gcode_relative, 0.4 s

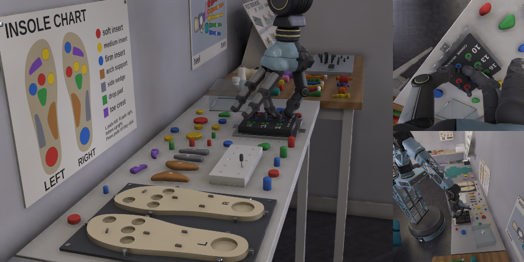R 761 -240 852, 2 5 -100, 47 88 6, 15, tips 0 -20 176, 30 118 163, 0 18 178, -30 119 162. Base. Camera 154 814 1210, 61 -72 -32, -77 -64 -3

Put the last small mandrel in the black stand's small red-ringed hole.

G91 G1 X-1.8 Y5.1 Z11.1 A0.0 B0.0 C-0.7 S15.1
M100 (index) 0.0 2.3 -2.3
M100 (ring) 0.0 3.3 -2.2
